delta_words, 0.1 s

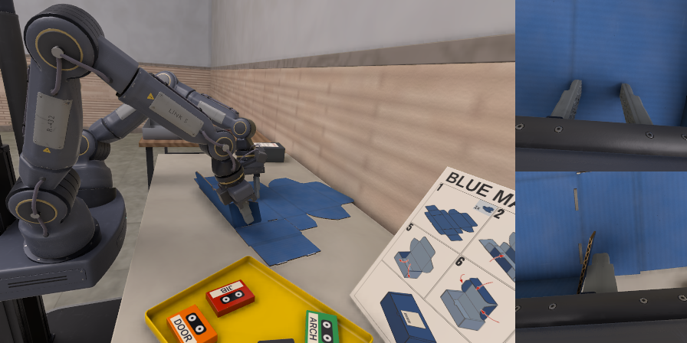R -2 351 662, 35 92 19, 47 0 -88, 0. L -5 380 870, 13 96 -24, -88 0 -47, 50. Base. Camera 397, 2 32 95, 100 -6 0

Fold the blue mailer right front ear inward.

R left 4 up 5 away 23 tipnear 2 tipleft 4 L left 3 down 19 tipaway 1 open 1 B500500500
